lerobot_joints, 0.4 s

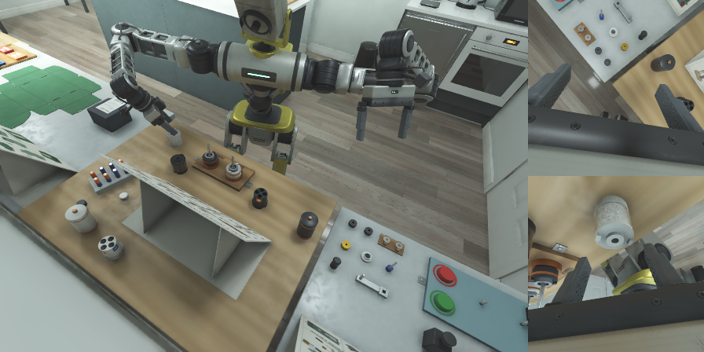R joints 78 100 -84 131 117 -88 -99, 211 -306 90, -31 39 -87, -79 -61 0, 70. L joints 134 85 -89 127 -85 110 -121, 337 373 303, 45 16 -88, 34 -94 0, 110. Torso joints 379. Base. Camera 901 140 704, -65 -7 -75, -19 98 7
{"right_j1.pos": 77.9, "right_j2.pos": 100.1, "right_j3.pos": -83.9, "right_j4.pos": 130.9, "right_j5.pos": 117.5, "right_j6.pos": -88.3, "right_j7.pos": -98.8, "right_grip.pos": 64, "left_j1.pos": 134.0, "left_j2.pos": 84.9, "left_j3.pos": -88.9, "left_j4.pos": 126.8, "left_j5.pos": -85.0, "left_j6.pos": 109.6, "left_j7.pos": -120.7, "left_grip.pos": 100, "t1.pos": 378.6, "forward.pos": 0.0, "left.pos": 0.0, "turn_left.pos": 0.0}

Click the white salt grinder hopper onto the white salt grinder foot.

{"right_j1.pos": 77.4, "right_j2.pos": 100.2, "right_j3.pos": -84.2, "right_j4.pos": 130.7, "right_j5.pos": 117.2, "right_j6.pos": -87.9, "right_j7.pos": -99.1, "right_grip.pos": 64, "left_j1.pos": 134.1, "left_j2.pos": 84.8, "left_j3.pos": -88.9, "left_j4.pos": 126.8, "left_j5.pos": -85.0, "left_j6.pos": 109.7, "left_j7.pos": -120.7, "left_grip.pos": 100, "t1.pos": 378.8, "forward.pos": 0.0, "left.pos": 0.0, "turn_left.pos": 0.0}
